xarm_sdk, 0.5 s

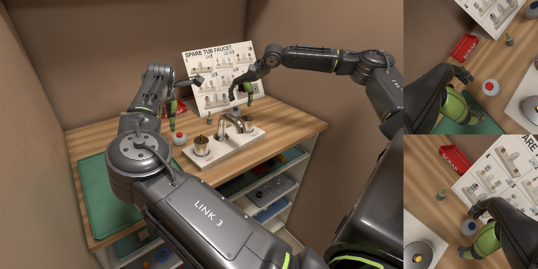R 594 -322 108, -2 0 -100, 100 7 -2, 68, tips 15 5 124, 23 88 126, 6 89 126, -10 40 65, -22 39 59. L 645 -3 123, -2 0 -100, -83 56 1, 68, tips 15 -5 124, 24 -88 126, 6 -89 125, -10 -40 66, -21 -39 59. Base. Camera 111 354 505, 60 -56 -57, -69 -72 -1
right.set_servo_cartesian([594.4, -322.5, 107.8, -179.1, -0.2, 94.0])
right.set_gripper_position(605)
right.move_thumb(15.0, 5.2, 124.5)
right.move_index(23.4, 88.4, 125.7)
right.move_middle(6.0, 88.6, 125.7)
right.move_ring(-10.1, 40.2, 65.0)
right.move_little(-21.5, 39.3, 58.8)
left.set_servo_cartesian([644.5, -3.0, 122.5, 179.2, -0.4, -124.0])
left.set_gripper_position(605)
left.move_thumb(15.3, -5.1, 124.4)
left.move_index(23.6, -88.2, 125.5)
left.move_middle(6.5, -88.8, 125.2)
left.move_ring(-10.0, -40.4, 65.8)
left.move_little(-21.2, -39.4, 59.3)
base.move(0.0, 0.0, 0.0)

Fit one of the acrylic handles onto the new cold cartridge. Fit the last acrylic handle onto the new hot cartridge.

right.set_servo_cartesian([646.5, -358.4, 65.3, -179.6, -0.1, 95.8])
right.set_gripper_position(603)
right.move_thumb(15.1, 4.9, 124.4)
right.move_index(23.3, 88.9, 125.6)
right.move_middle(6.0, 89.2, 125.7)
right.move_ring(-10.1, 40.5, 66.0)
right.move_little(-21.5, 39.4, 59.5)
left.set_servo_cartesian([660.9, -45.7, 71.5, 179.3, 0.1, -95.7])
left.set_gripper_position(609)
left.move_thumb(15.7, -4.8, 124.3)
left.move_ring(-10.1, -40.4, 64.9)
left.move_little(-21.6, -40.1, 59.0)
